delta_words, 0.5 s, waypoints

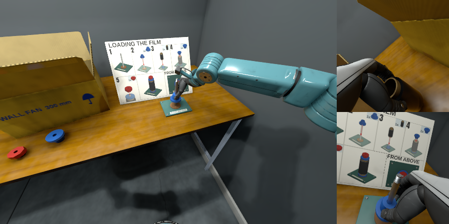R 40 315 451, -44 90 2, 10 3 99, 28, tips 15 23 125, 21 66 125, 5 66 125. L -767 288 234, -2 100 2, 44 2 -90, 50, tips 16 -14 124, 21 -80 125, 4 -79 125. Base. Camera 393, 0 69 72, 100 0 0

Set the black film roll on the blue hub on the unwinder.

R down 39 close 15t502522494i500486496m500493497 L right 0 close 15t501480497i499515498m501510498 B500500500
